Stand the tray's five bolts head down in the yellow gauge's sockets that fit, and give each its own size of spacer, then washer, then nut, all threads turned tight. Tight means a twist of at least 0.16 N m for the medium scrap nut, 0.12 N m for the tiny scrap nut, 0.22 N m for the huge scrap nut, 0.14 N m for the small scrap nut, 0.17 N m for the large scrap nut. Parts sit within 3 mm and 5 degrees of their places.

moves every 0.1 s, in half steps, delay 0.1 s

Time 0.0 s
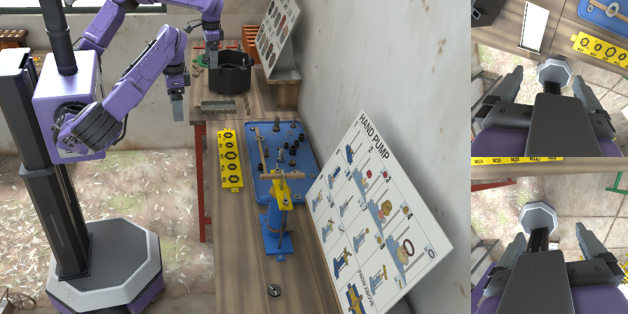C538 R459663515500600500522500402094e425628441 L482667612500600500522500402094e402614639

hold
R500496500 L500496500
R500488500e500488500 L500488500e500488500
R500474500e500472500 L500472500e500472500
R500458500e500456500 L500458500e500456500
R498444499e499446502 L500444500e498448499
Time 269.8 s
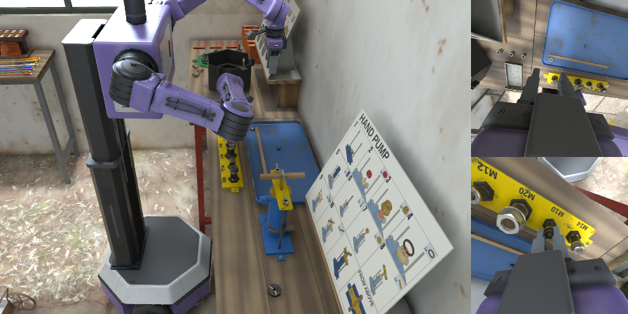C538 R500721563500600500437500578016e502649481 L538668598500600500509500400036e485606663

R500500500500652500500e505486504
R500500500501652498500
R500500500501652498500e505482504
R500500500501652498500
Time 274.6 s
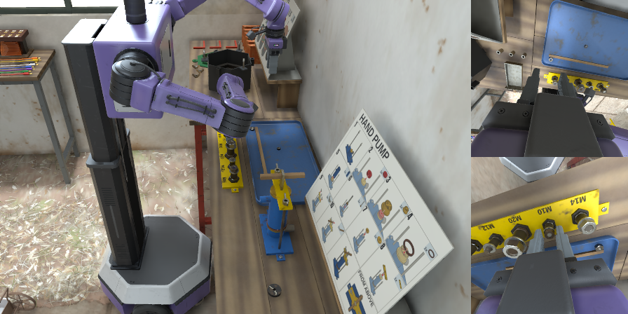C538 R500722563500600500491500600026e503647482 L538668598500600500508500400036e485606663

R500500500499348502500e494516495
R500500500500350500500e494516495
R500498500500350500500e494514498
R500500500500374500500
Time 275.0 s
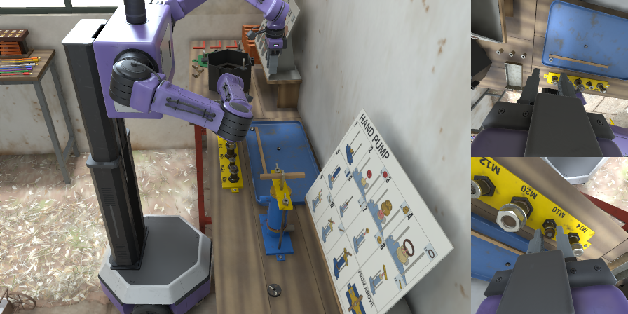C538 R500721564500600500418500557026e502650481 L538668598500600500509500400036e485606663

R498500499500420500500
R500500500500464500474
hold
hold
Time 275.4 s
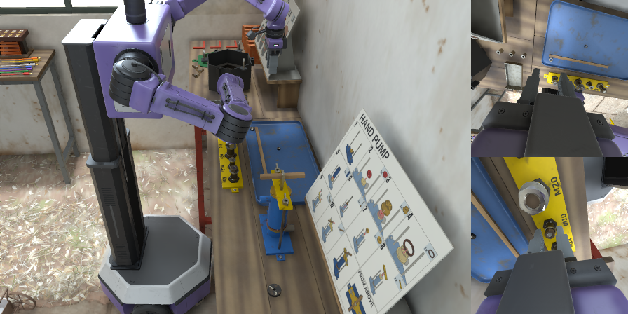C538 R500721563500600500400500504024e502651481 L538668598500600500509500400036e485606663

hold
R500500500500526500500e500502500
R500500500500570500500e500500500
R500500500500610500500
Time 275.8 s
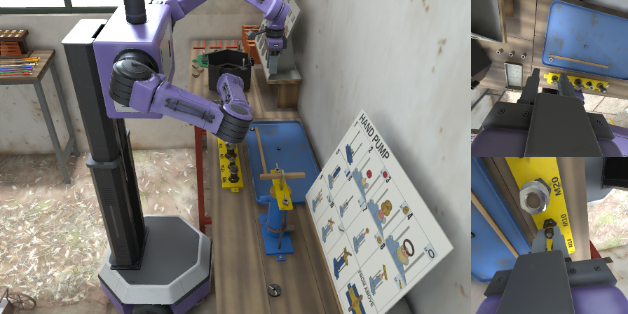C538 R500721563500600500400500506016e502651481 L538668598500600500509500400036e485606663

R500500500500632500500e505488504
R500500500501640498500e505488504
R500500500501642498500
R500500500501644498500e505486504
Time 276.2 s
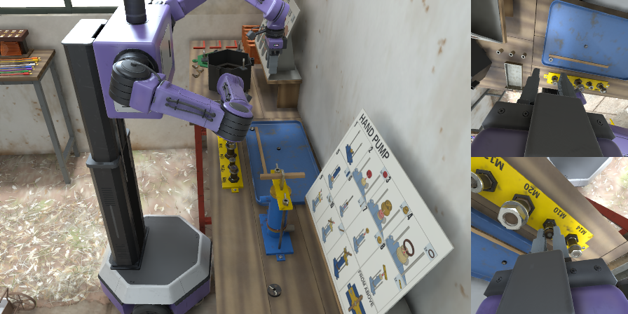C538 R500721563500600500426500568016e502649481 L538668598500600500509500400036e485606663

R500500500500644500500e505486504
R500500500500644500500
R500500500501644498500e505486504
R502500501501644498500
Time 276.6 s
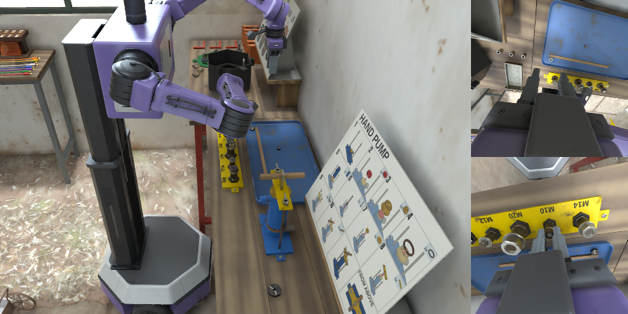C538 R500722563500600499500501600016e503647482 L538668598500600500508500400036e485606663

R502500501501644498500e503490503
R502500501503642500500
R502500501503642500500e503488503
R502500501501644498500e503488505
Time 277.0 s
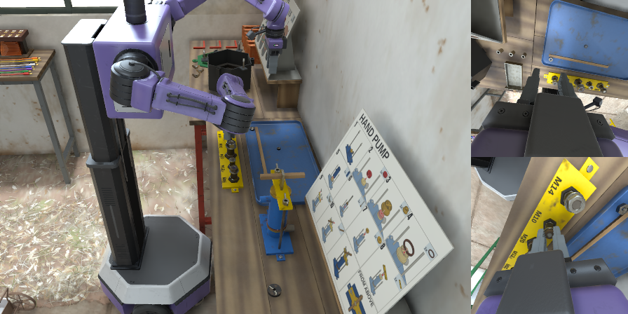C538 R500722563500600499573500568016e504644483 L538668598500600500508500400036e485606663

R502500501500644500500
R502500501501644498500e505482507
R502500501501644498500e505480507
R502500501501644498500e503484505
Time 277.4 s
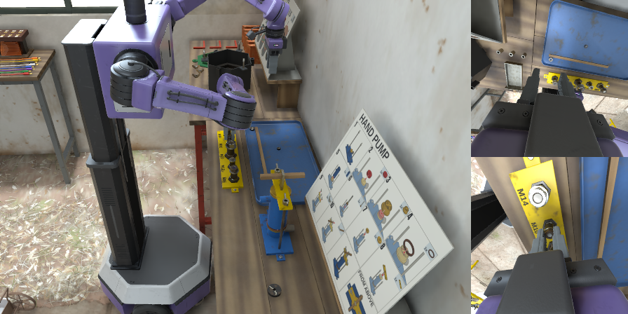C538 R500722563500600500600500492016e505641484 L538668598500600500509500400036e485606663

R502500501501644498500
R502500501501644498500e503484505
R503500500501644498500
R503500500503642500500e503482503
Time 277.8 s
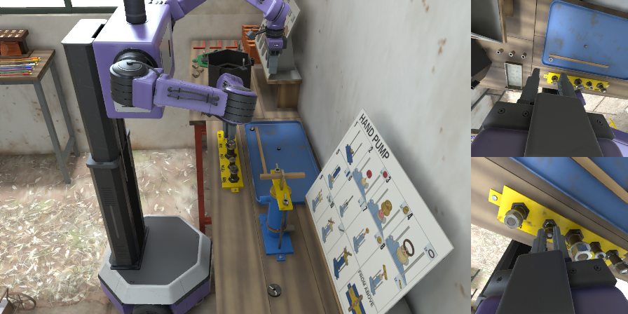C538 R500722563500600500569499428016e505638485 L538668598500600500509500400036e485606663

R503500500503642500500e503478505
R502500501500620500500
R500500500500578500500e502488504
hold
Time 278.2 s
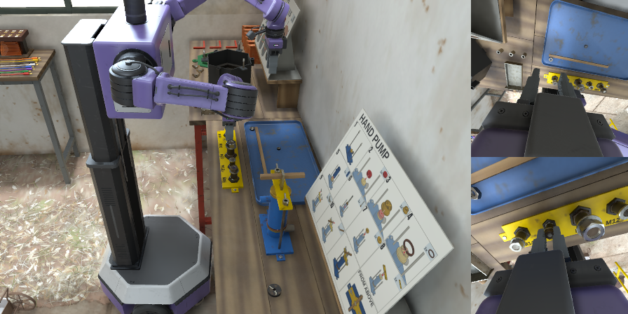C538 R500722563500600500488500401016e506635486 L538668598500600500509500400036e485606663

R500500500
hold
hold
R500500500500502500510
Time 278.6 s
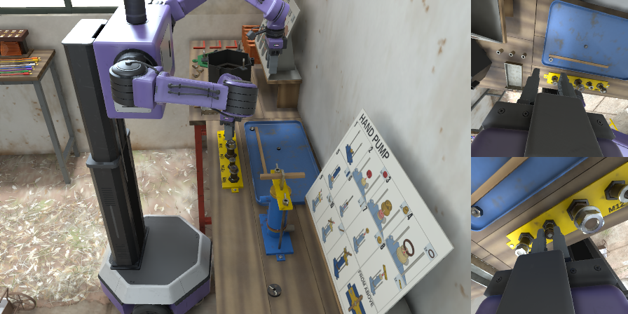C538 R500722563500600500473500404017e506634486 L538668598500600500509500400036e485606663

R500500500500502500509
R501496498
R504482493500500500500
R511464483500498500500 L498502499500500500494
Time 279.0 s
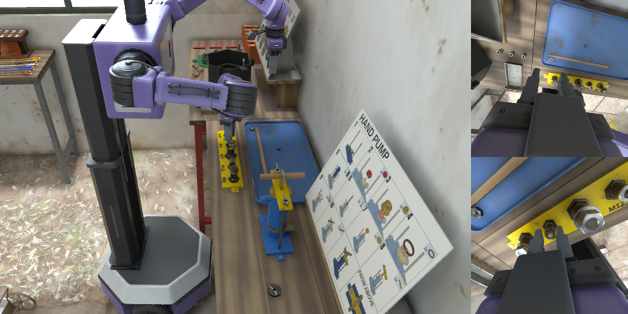C538 R500722563500600500472500404026e506634486 L538668598500600500509500400036e485606663

R528442458500494500500e497468448 L494518498500498497500
R546426434500490500500e492456420 L488540495501496493500
R560416407500486500500e481452392 L481574492502494488500
R571410392500484500500e471450386 L472602487503492484500
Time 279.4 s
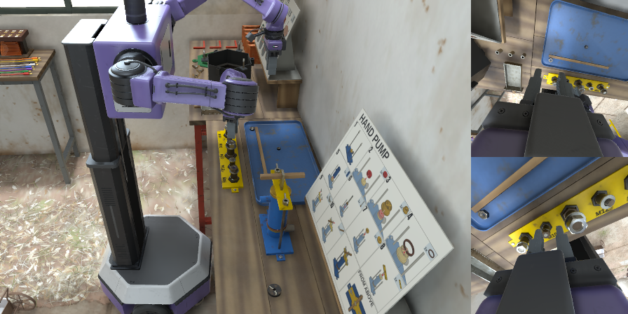C538 R504714558501600500475500403026e506629479 L538670598501600500510499400030e484607663

R577408384499482502500e461450383 L465628486504490480500
R578408383499482502500e454458393 L459642486504490477500
R580410381499482502500e449464396 L458650485504488474500e511560499
R580412381497484500500e446470409 L456650484504490474500e519564493
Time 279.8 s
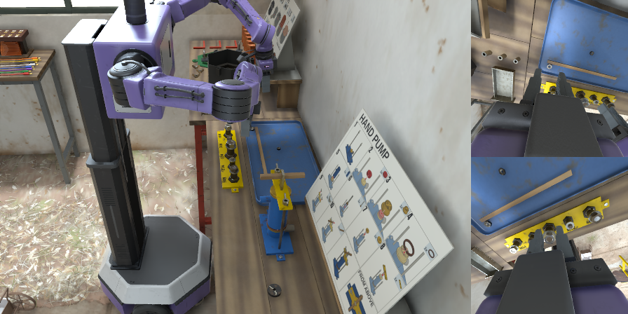C538 R516699540500600501484501401026e500621460 L533690596512599503515501401030e485614665

R581414380497484500500e445472419 L457644482502490476500e523564483
R582414378497482500500e448478432 L460634485502490479500e525564477
R584414377499482502500e451482443 L468608488503492481500e522556477
R581418377499482502500e456486453 L475580492e517546480
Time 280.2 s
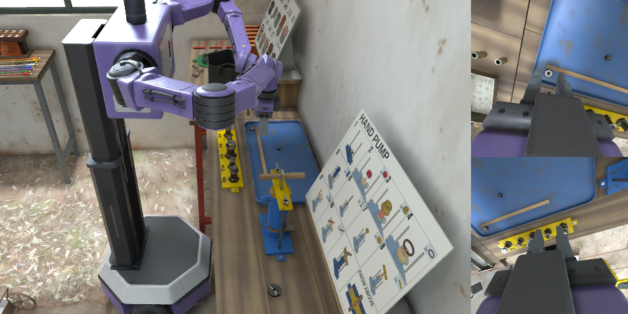C538 R529684520501600500493500400026e490617446 L526714594525597506521501402030e489624662

R580422381500482500500e464486465 L487546494501498493500
R573432389498484499500e474490475 L494522498
R561450410498486499500e483498483
R544470433497490500500e491498492
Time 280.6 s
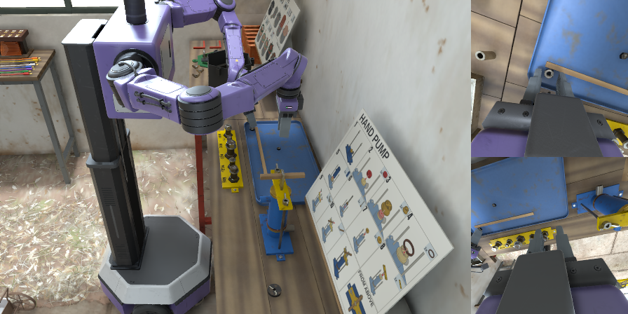C538 R542671500500600501504501400026e484614439 L523724593530595507523500403030e491630660

R526488460e495498496
R514496480e498500499
R505498494
hold
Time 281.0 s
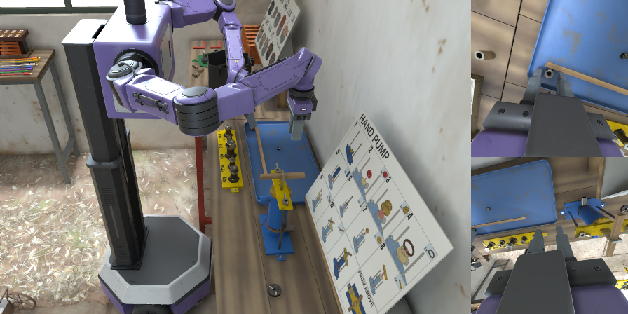C538 R547667491500600500508500400026e482614438 L523724593530595507523500403030e491630660

hold
hold
L500512500
L500522500500502500500
L500528500
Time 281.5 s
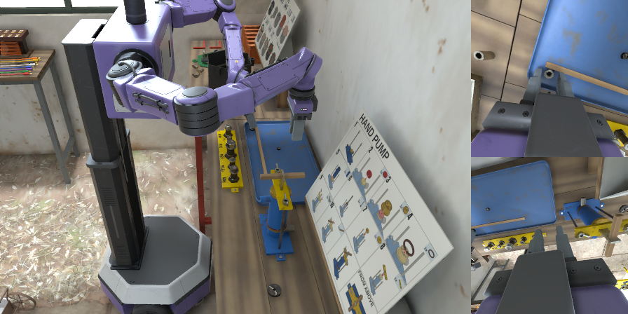C538 R548667491500600500508500400026e483614438 L523725593530595507523500403030e491630660

L501526498
L501518498
L498512499
hold
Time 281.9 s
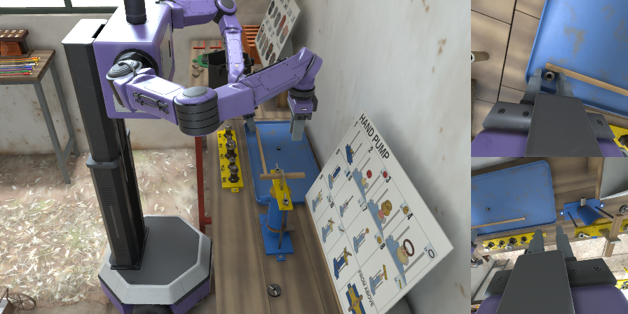C538 R548667491500600500508500400026e483614438 L523729593530595507522500403030e492633658

L500502500500500497470
hold
hold
hold
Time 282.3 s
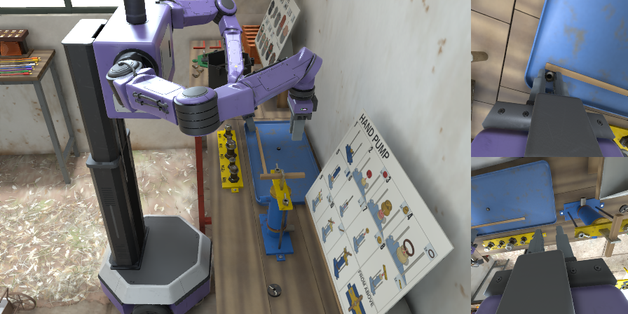C538 R548667491500600500508500400026e483614438 L523730592531595507522500403018e492633658

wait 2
L498480499
L496458492500504500500
L488434461500514500500e505472497
L477424425502528501500e523468473
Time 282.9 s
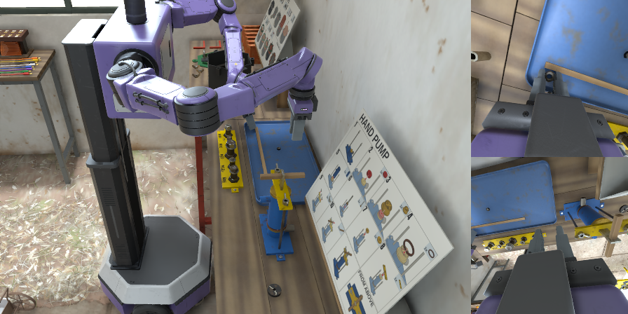C538 R548667491500600500508500400026e483614438 L523726592531595506521500402018e491631659

L467424388502540501500e542470447
L460428364500550500500e549472426
L454440351500556500500e554476409
L450450345500558500500e552484395
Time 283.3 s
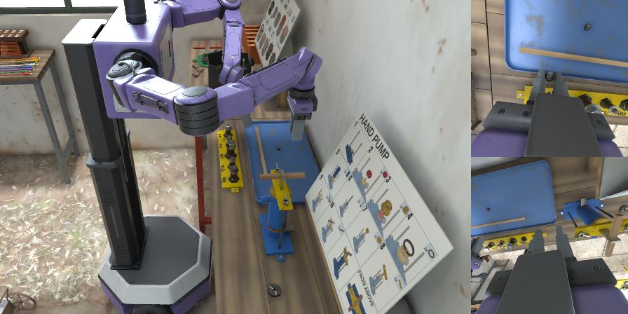C538 R548667491500600500508500400026e483614438 L517713574532595500499500400018e497627652

L449462341500560500500e549492384
L449474341500560500500e541506380
L450496345497558500500e531518380
L454518359497552500500e521534392
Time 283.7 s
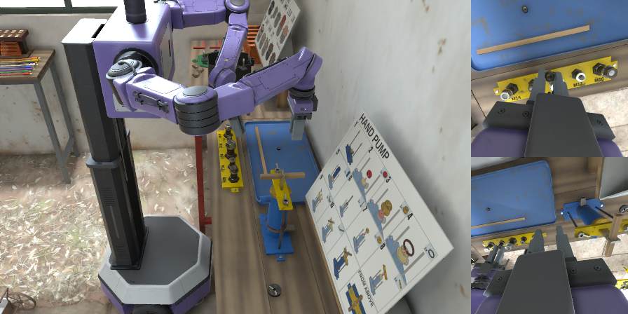C538 R548667491500600500508499400026e483614438 L509707548530595490465501406018e505624633

L466538398497538500500e510542417
L479544438497524500500e503544450
L492536472
L496522492
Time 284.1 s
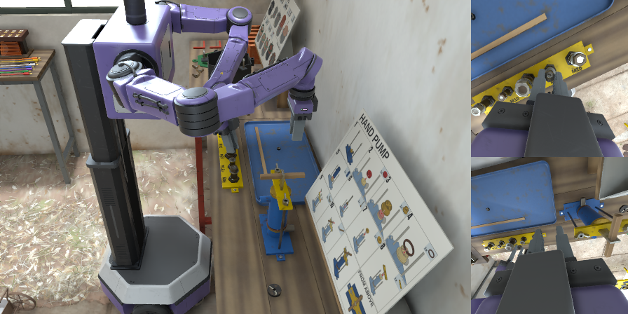C538 R548667491500600500508500400026e483614438 L503713531527595483446500416018e507630617

hold
hold
hold
L500508500502500501500
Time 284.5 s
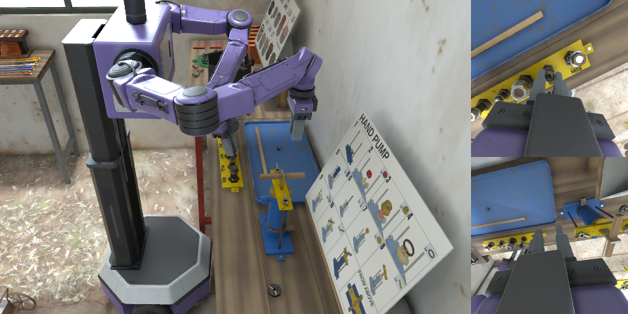C538 R548667491500600500508500400026e483614438 L503715531527595482445500416018e507632616

L499516502
L499520502
L499518502
L500512500
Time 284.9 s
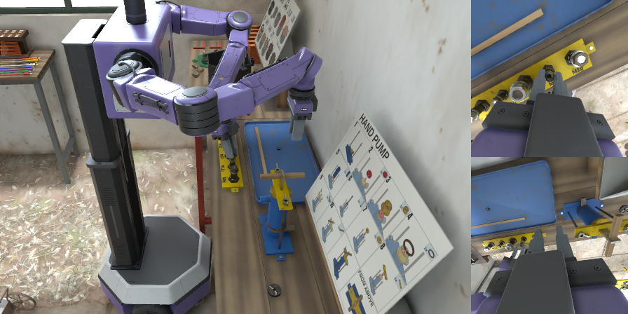C538 R548667491500600500508500400026e483614438 L503717531526595483445500416018e507633616

L500506500500506500500
L500502500500536500500
L502502501500568500500e496506539
L502502501500594500500
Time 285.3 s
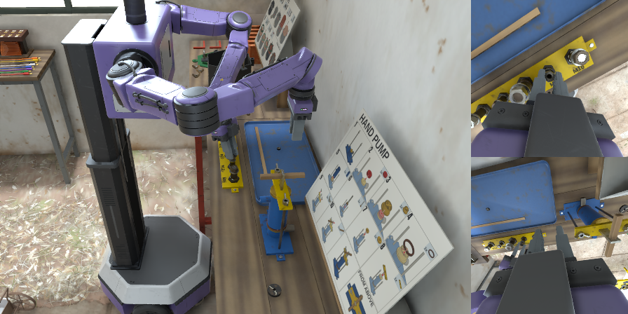C538 R547667491500600500508500400026e483614438 L503718531524595481437500422018e507634616

L502502501500604500500e494506547
L502502501500608500500
L502502501500610500500e495506527
L502502501500610500500
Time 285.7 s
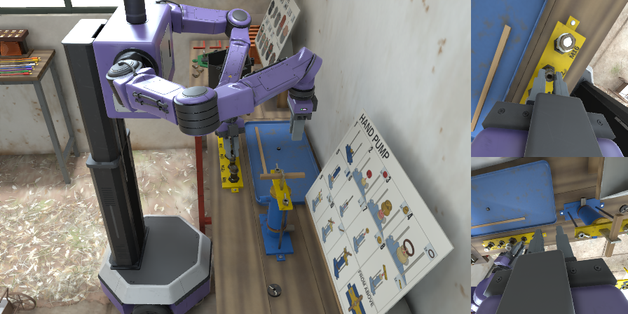C538 R547667491500600500508500400026e483614438 L503718531509595470404500471018e506634624

L502502501500608500500e496518507
L502502501500608500500
L502502501500608500500e499526486
L500502500498610499500
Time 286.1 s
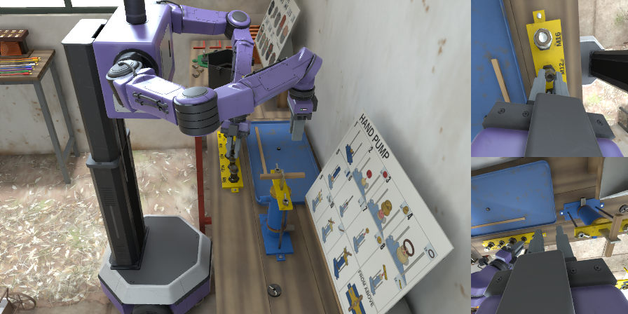C538 R548667491500600500508500400026e483614438 L503718531491595470403499525018e506636626

L500502500498610499500e500528466
L500502500498610499500
L500502500498608499500e500526448
L500502500500608500500
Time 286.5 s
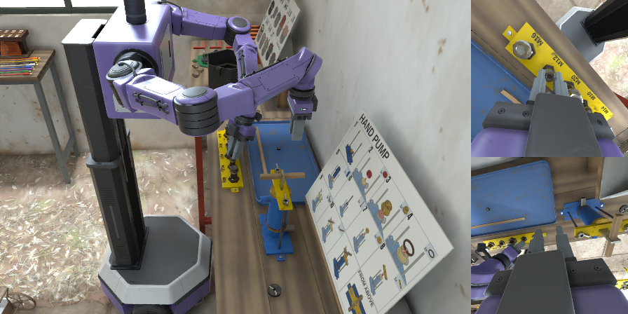C538 R548667491500600500508500400026e483614438 L503718531475595481437499577018e506640621

L500502500500608500500e498518438
L500502500500610500500
L500502500498610499500e495514438
L500502500498610499500
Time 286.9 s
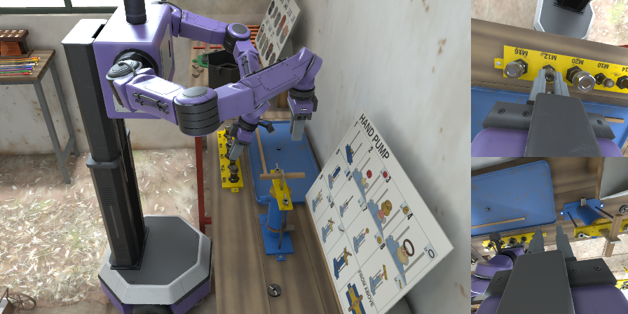C538 R548667491500600500508500400026e483614438 L503718531468595501502499600018e505643611

L500502500498604499500
L500502500500574500500e493508462
L500502500500540500500
hold
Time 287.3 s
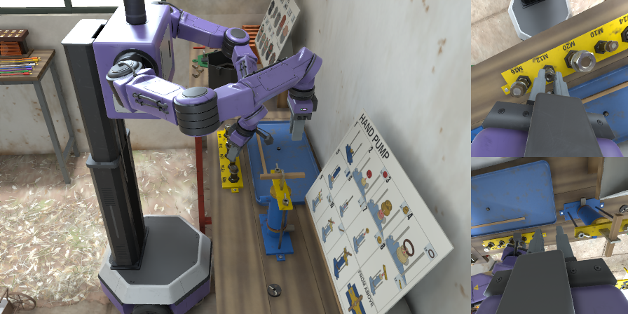C538 R547667491500600500508500400026e483615438 L503718531473595517552500585018e504644602

hold
hold
hold
L500502500500500500510
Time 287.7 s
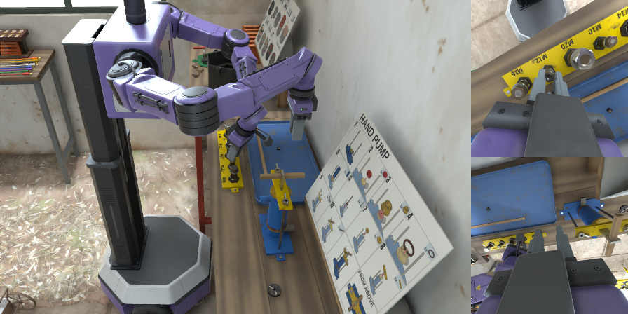C538 R548667491500600500508500400026e483614438 L503718531474595517555500583018e504644601

hold
hold
hold
L500500500500474497500
